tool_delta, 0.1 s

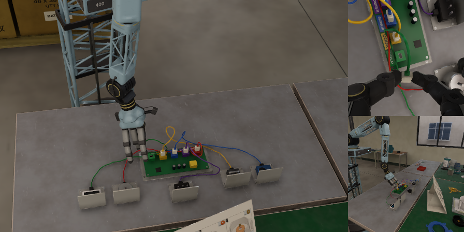R -67 1449 1178, 28 94 -20, -12 -17 -98, 13, tips 0 -18 175, 30 95 176, 0 18 177, -30 95 176. Camera 1569, 3 74 67, 100 -4 0

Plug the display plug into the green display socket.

R509499507488503540488t500521490i500500500m500468484r500500500
